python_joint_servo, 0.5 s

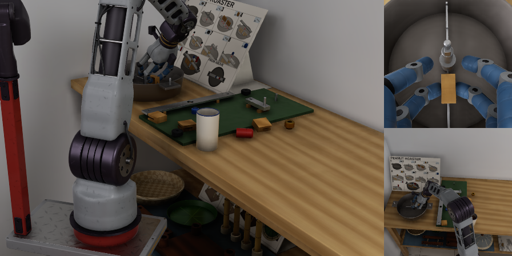R joints 6 13 109 42 47 2, 873 66 60, 32 46 -83, 83 -56 1, 34, tips 18 -25 146, 18 25 147, -18 14 144, -18 -14 144. Torso joints 173. Camera -901 -531 656, 89 23 -38, 26 -97 2
arm.servo_j([0.103, 0.234, 1.905, 0.728, 0.828, 0.028])
arm.gripper.move(0.034)
arm.move_thumb(0.018, -0.025, 0.146)
arm.move_index(0.018, 0.025, 0.147)
arm.move_middle(-0.018, 0.014, 0.144)
arm.move_ring(-0.018, -0.014, 0.144)
torso.move(0.173)

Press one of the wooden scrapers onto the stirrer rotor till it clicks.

arm.servo_j([0.109, 0.232, 1.918, 0.770, 0.820, -0.013])
arm.move_middle(-0.018, -0.002, 0.136)
arm.move_ring(-0.018, 0.003, 0.136)
